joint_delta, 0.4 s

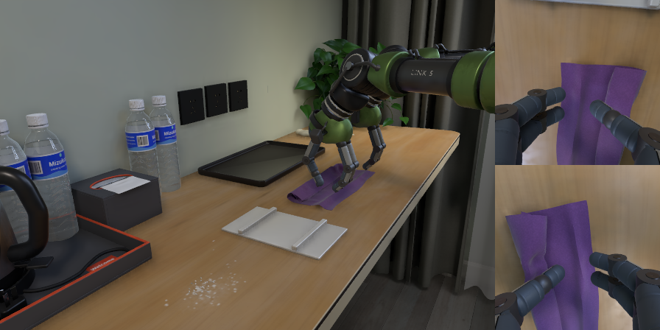R joints -28 -13 103 -22 -57 -144, 414 -80 798, 0 0 -100, -100 1 0, 26, tips 0 -22 145, 12 21 147, -12 21 147. L joints -26 -13 104 -19 -55 -148, 415 90 798, 0 0 -100, 100 -1 0, 26, tips 0 22 145, 12 -21 146, -12 -21 147. Torso joints 688. Base. Camera 96 793 1077, 58 -76 -30, -80 -59 -4

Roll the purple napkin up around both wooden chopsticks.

R503509453495531512501t500500500i500500500m500500500 L504510453499532508501t500500500i500500500m500500500
